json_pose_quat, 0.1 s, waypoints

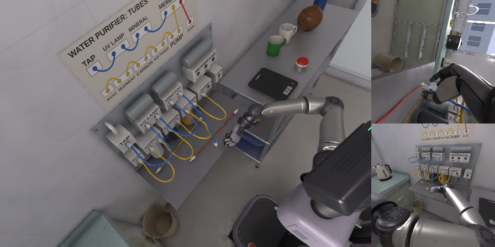R 457 -98 880, 63 35 -70, -45 89 5, 15, tips 13 20 104, 13 59 105, 6 36 62, -8 34 56. Base. Camera 211 270 1786, 43 -31 -85, -75 -65 -15
{"arm": {"position": [0.457, -0.098, 0.880], "rotation": [0.374, -0.204, 0.898, 0.112], "gripper": 0.015, "thumb": [0.013, 0.020, 0.104], "index": [0.013, 0.059, 0.105], "middle": [0.006, 0.036, 0.062], "ring": [-0.008, 0.034, 0.056]}, "base": [0.000, 0.000, 0.000]}

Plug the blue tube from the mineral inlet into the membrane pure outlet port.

{"arm": {"position": [0.463, -0.094, 0.872], "rotation": [0.360, -0.185, 0.907, 0.119], "thumb": [0.012, 0.020, 0.104], "index": [0.013, 0.060, 0.105]}}
